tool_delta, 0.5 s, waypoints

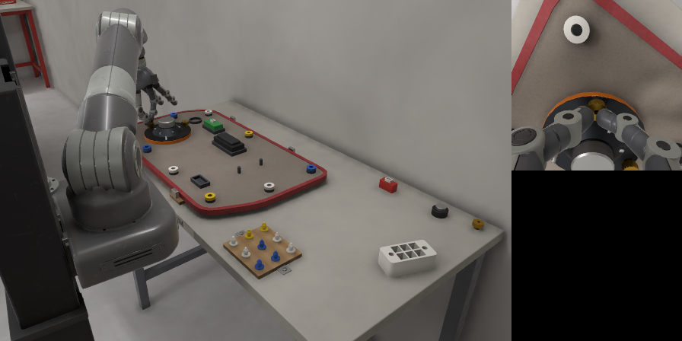R -384 574 1435, 8 100 -4, 38 0 93, 2, tips 0 -16 176, 30 124 157, 0 9 177, -30 125 157. Base. Camera 1516, -1 48 87, 100 2 0

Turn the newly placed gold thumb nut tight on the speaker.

R500501507500500619521t500499500i500501499m500520507r500500500 B500500500
